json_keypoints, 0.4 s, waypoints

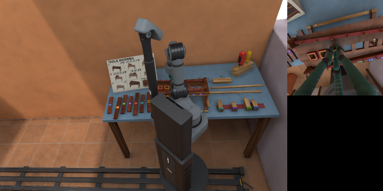R 251 327 194, 0 0 -100, 97 -25 0, 13. Base. Camera -547 -501 1329, 36 58 -73, 75 -64 -15
{"arm": {"points": [250.5, 327.5, 313.8, 235.3, 331.4, 193.7, 266.8, 323.2, 193.9]}, "base": [0.0, 0.0, 0.000]}

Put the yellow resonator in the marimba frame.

{"arm": {"points": [250.4, 327.6, 299.4, 241.6, 330.3, 179.4, 261.0, 325.1, 179.5]}, "base": [-0.1, 0.2, 0.000]}
